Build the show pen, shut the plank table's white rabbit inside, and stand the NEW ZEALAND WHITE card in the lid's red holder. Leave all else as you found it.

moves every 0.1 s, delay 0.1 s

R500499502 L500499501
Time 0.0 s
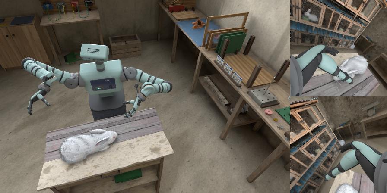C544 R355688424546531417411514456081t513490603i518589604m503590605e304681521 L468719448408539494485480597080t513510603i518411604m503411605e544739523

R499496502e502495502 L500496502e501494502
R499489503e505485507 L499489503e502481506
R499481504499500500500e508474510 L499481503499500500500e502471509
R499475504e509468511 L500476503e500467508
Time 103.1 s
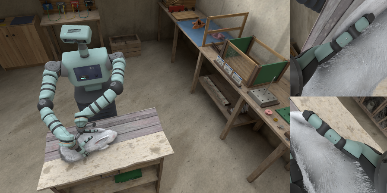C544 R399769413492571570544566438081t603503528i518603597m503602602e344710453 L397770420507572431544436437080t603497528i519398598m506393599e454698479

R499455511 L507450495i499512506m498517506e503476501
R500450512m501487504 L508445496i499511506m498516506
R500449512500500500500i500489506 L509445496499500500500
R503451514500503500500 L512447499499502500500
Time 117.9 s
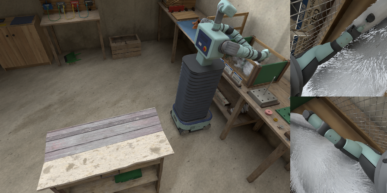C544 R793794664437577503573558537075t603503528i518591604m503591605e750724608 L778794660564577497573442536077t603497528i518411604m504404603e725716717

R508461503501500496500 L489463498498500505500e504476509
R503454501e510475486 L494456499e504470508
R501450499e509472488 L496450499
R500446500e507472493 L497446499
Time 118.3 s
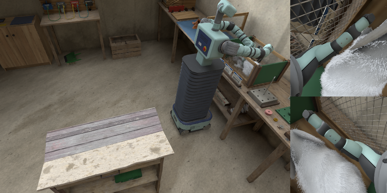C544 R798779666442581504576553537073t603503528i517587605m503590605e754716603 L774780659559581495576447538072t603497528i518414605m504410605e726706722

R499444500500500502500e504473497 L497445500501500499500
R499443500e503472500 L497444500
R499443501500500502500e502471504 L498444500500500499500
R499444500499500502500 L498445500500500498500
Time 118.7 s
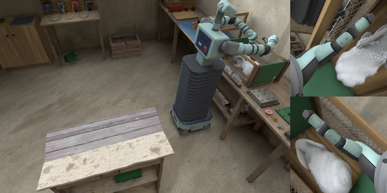C544 R798755665441580505576554537073t603503528i517587605m503590605e757703599 L773756659560580496575446537072t603497528i518414605m504410605e726690725

R500444498499500502500 L498444501
R501445494500500502500 L497445503501500499500
R505449483500500502500 L496446508501500498500
R508455472 L494448512e488471508
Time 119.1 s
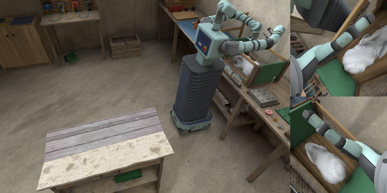C544 R799731664439579504574556537073t603503528i517587605m503590605e757690600 L773732660561579496574444537072t603497528i518414605m504410605e723676726

R507463470499500501500 L493454514500500499500e487474509
R506471474 L494463513500500499500
R503483485 L496479509
R500493496500499501500 L498492504
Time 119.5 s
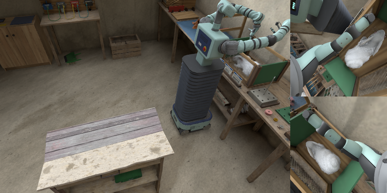C544 R803715652437578504573557537073t603503528i517588605m503590605e756682597 L770713665563577496573442537073t603497528i518413605m504410605e717665731

hold
hold
hold
hold
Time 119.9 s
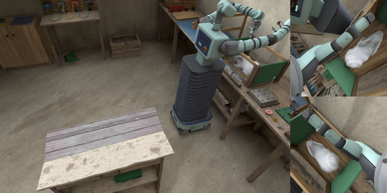C544 R803714651437577503573558537073t603503528i517588605m503590605e756681597 L770711666563577496573442537073t603497528i518413605m504410605e717664731

R496499500
hold
hold
hold
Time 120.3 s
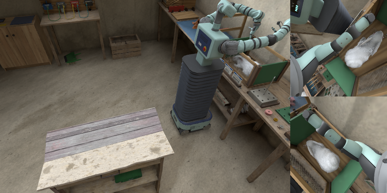C544 R803714651437577503573558537073t603503528i517588605m503590605e756681597 L770711666563577496573442537073t603497528i518413605m504410605e717664731

R498498500 L499498500500499500500
L499498502499497500500
L498498505497493502500e500505506
L497498509495487504500e499509511
L497497513493481505500e498512515
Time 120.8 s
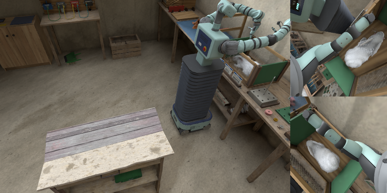C544 R803714651437577503573558537073t603503528i517588605m503590605e756681597 L770711667562578498572444542073t603497528i518412605m504410605e716664732

L497497517491475507500e496514519
L496496521489470509500e494515522
L495496525488466510500e491517526
L494495529486462512500e488520529
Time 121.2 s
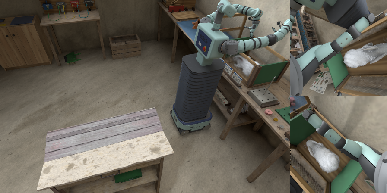C544 R803714651437577503573558537073t603503528i517588605m503590605e756681597 L769710675552585509555459572073t603497528i518412605m504410605e714669741

L492494532484458515500e485523531
L491495534483454518500e482524531
L491494537483451520500e477521531
L490493539482449521500e474523531
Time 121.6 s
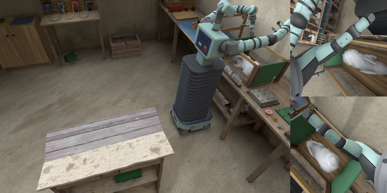C544 R803714651437577503573558537073t603503528i517588605m503590605e756681597 L766709689524596512504486599073t603497528i518412605m504410605e707678755

Re500500504 L489492540480448522500e469522530
L488492541479447523500e465519527
L487490542479447523500e463516525
L487488542478447522500e462512521
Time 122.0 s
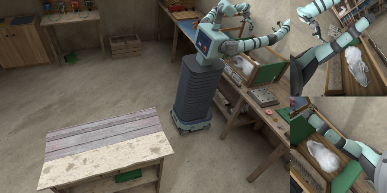C544 R803714652437577503573558537073t603503528i517588605m503590605e756681597 L761706706489598486433502574073t603497528i518412605m504410605e694687769

L487489541478448521500e461509518
Re501500504 L487487539478450520500e461504515
L487488537479452519500e463502512
L487486535480454516500e464499509
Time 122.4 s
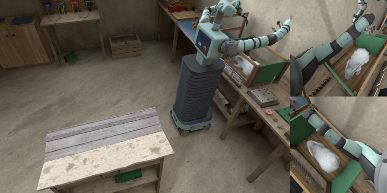C544 R803714652437577503573558537073t603503528i517588605m503590605e756681597 L755701724487581443401487505073t603497528i518412605m504410605e675691778

L487487531481457514500e466497506
L488488527482461512500e471493503
L488488524483464509500e473492501
L489487521486468507500e476492500
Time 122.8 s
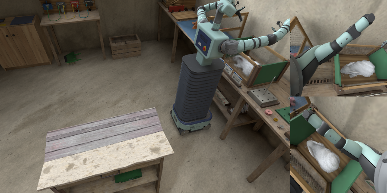C544 R803714652437577503573558537073t603503528i517588605m503590605e756681597 L751695738517561422422459452073t603497528i518412605m504410605e659689781

L491489517488472506500e482492499
L492491513489477505500e487491498
L493493509491481503500e489493498
L494494506494485502500e491496499
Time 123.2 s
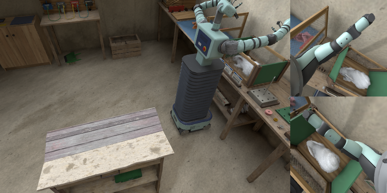C544 R803714652437577503573558537073t603503528i517588605m503590605e756681597 L748691747545548425453442434073t603497528i518412605m504410605e650684780

L495495504496490502500
L497496501498495501500
hold
hold
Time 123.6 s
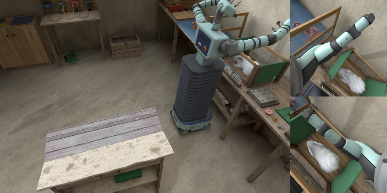C544 R803714652437577503573558537073t603503528i517588605m503590605e756681597 L747689749556544430465436432073t603497528i518412605m504410605e646682779

L499499499
hold
B498503497
B495512488
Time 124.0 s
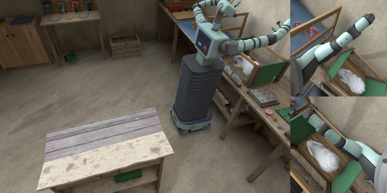C544 R803714652437577503573558537073t603503528i517588605m503590605e756681597 L747689749556544430465436432073t603497528i518412605m504410605e646682779

B490523477
B485533467
B481543458
B478550451
